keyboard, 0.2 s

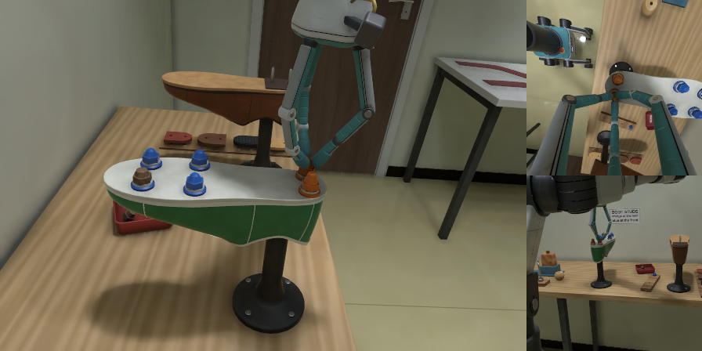R 79 232 442, 0 100 1, -96 0 28, 6, tips 0 -9 199, 9 4 199, -8 6 199. Camera 477, 5 51 86, 100 -9 0

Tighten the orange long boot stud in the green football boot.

> e24 x1 middle 0 -1 0
